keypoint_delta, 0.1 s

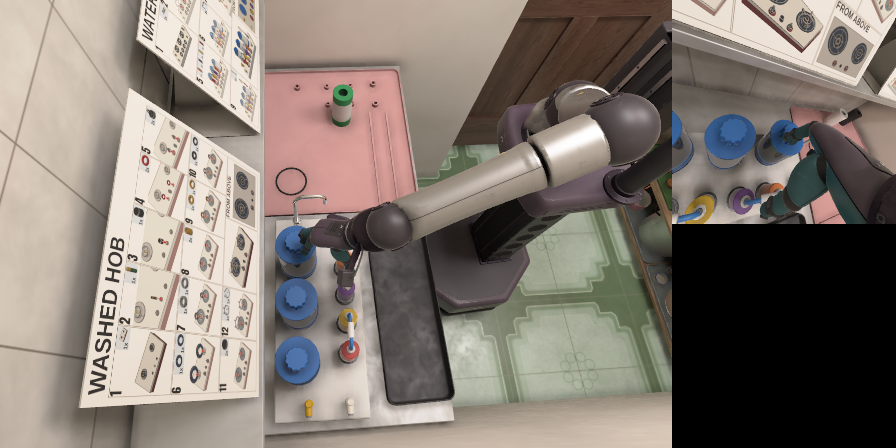R 10 836 266, 4 99 -14, -87 10 48, 94, tips 15 -8 124, 24 99 126, 6 102 125, -10 40 66, -22 39 60. Base. Camera 1881, 3 92 38, 100 -3 0

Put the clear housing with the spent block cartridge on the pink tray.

R480492513473505502515497515t500507500i500493499m500491500r500499499l500500500 B500500500
